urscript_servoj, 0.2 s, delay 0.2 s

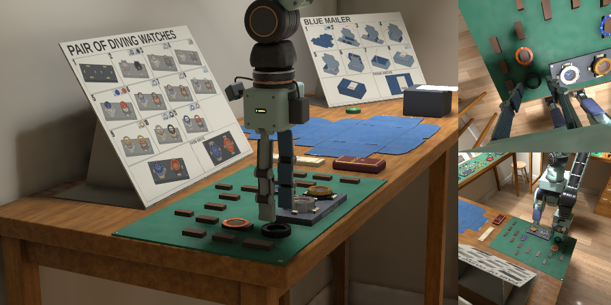R joints -43 40 -30 108 28 40 2, 475 154 52, -1 -2 -100, -9 -100 2, 57. Torso joints 435. Base. Camera 89 1231 399, 39 -89 -23, -92 -39 -2
servoj([-0.7459, 0.7022, -0.5173, 1.8778, 0.4918, 0.7066, 0.0364])
rq_move(149)
set_torso([0.435])
set_base([0.000, 0.000, 0.0000])

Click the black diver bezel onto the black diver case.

servoj([-0.7395, 0.7180, -0.5010, 1.8749, 0.5058, 0.6878, 0.0318])
